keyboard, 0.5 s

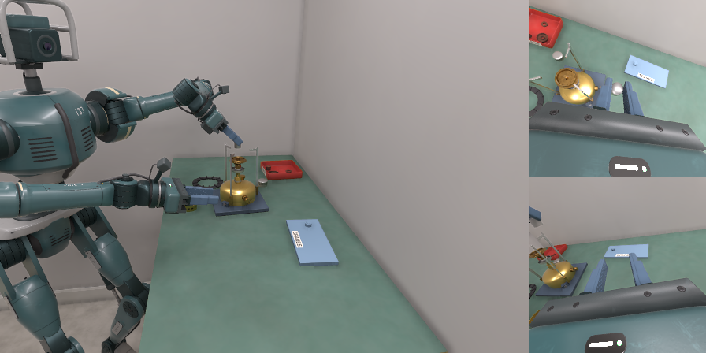R -125 388 790, 89 21 40, 41 0 -91, 40. L -75 305 1022, 69 70 19, 27 0 -96, 20. Base. Camera 590, 1 38 92, 100 -4 0

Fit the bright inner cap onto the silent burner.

L> x20 B -51 74 0.0
